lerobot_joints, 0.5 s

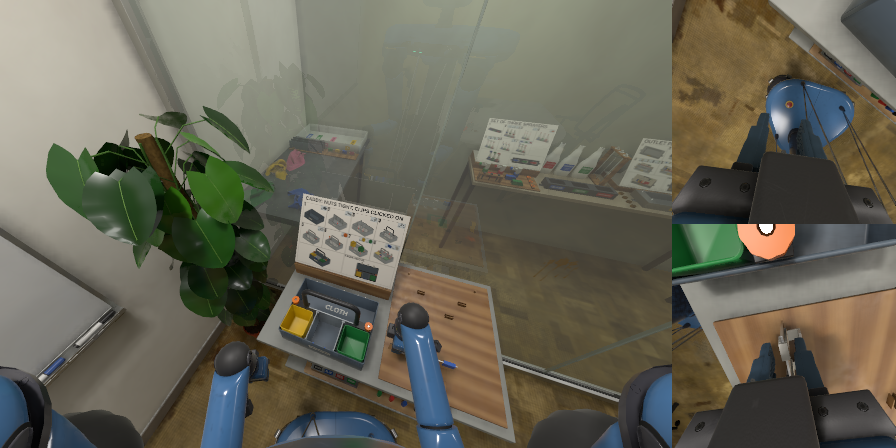R joints -2 -12 114 0 -102 -69, 359 -205 117, 0 0 -100, 95 -32 0, 26. L joints 6 -29 129 0 -97 0, 268 234 132, 5 0 -100, 10 -100 0, 36. Torso joints 757. Base. Camera 112 0 936, 71 0 -71, 0 -100 0
{"right_j1.pos": -2.1, "right_j2.pos": -12.0, "right_j3.pos": 114.3, "right_j4.pos": 0.0, "right_j5.pos": -102.3, "right_j6.pos": -69.0, "right_grip.pos": 28, "left_j1.pos": 5.7, "left_j2.pos": -28.7, "left_j3.pos": 128.9, "left_j4.pos": 0.1, "left_j5.pos": -97.3, "left_j6.pos": -0.1, "left_grip.pos": 38, "t1.pos": 757.3, "forward.pos": 0.0, "left.pos": 0.0, "turn_left.pos": 0.0}

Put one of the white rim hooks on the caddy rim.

{"right_j1.pos": -2.1, "right_j2.pos": -12.1, "right_j3.pos": 113.5, "right_j4.pos": 0.0, "right_j5.pos": -101.4, "right_j6.pos": -69.0, "right_grip.pos": 0, "left_j1.pos": 5.7, "left_j2.pos": -28.7, "left_j3.pos": 128.8, "left_j4.pos": 0.1, "left_j5.pos": -97.3, "left_j6.pos": -0.1, "left_grip.pos": 38, "t1.pos": 757.3, "forward.pos": 0.0, "left.pos": 0.0, "turn_left.pos": 0.0}
